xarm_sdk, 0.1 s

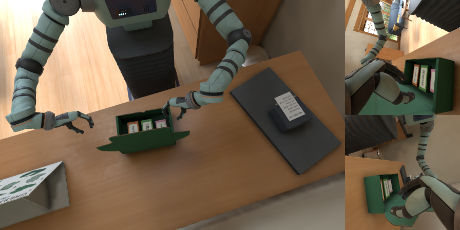R 515 -265 187, 39 35 -85, -39 90 19, 29, tips 13 18 105, 18 60 105, 3 60 105. L 535 68 180, 33 -31 -89, 52 85 -10, 31, tips 13 -17 105, 17 -61 105, 4 -60 105. Base. Camera 825 32 983, -34 4 -94, 20 98 -3
right.set_servo_cartesian([514.7, -265.3, 186.9, 167.2, 29.3, -162.6])
right.set_gripper_position(308)
right.move_thumb(12.6, 18.4, 104.9)
right.move_index(17.7, 60.2, 105.0)
right.move_middle(3.0, 60.1, 105.5)
left.set_servo_cartesian([534.8, 67.7, 179.6, -173.5, 26.1, 151.6])
left.set_gripper_position(323)
left.move_thumb(13.1, -17.2, 104.5)
left.move_index(17.4, -60.6, 105.2)
left.move_middle(3.7, -60.1, 105.4)
base.move(0.0, 0.0, 0.0)

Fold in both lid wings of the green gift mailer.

right.set_servo_cartesian([537.2, -265.6, 199.2, 170.9, 38.0, -149.0])
right.set_gripper_position(309)
right.move_thumb(12.7, 18.4, 105.0)
right.move_index(17.7, 59.5, 105.0)
right.move_middle(3.0, 60.3, 105.5)
left.set_servo_cartesian([551.1, 107.0, 194.2, -173.9, 36.0, 140.8])
left.set_gripper_position(267)
left.move_thumb(13.1, -18.2, 104.5)
left.move_index(17.4, -59.6, 105.2)
left.move_middle(3.7, -59.1, 105.4)
base.move(0.1, -0.1, 0.0)
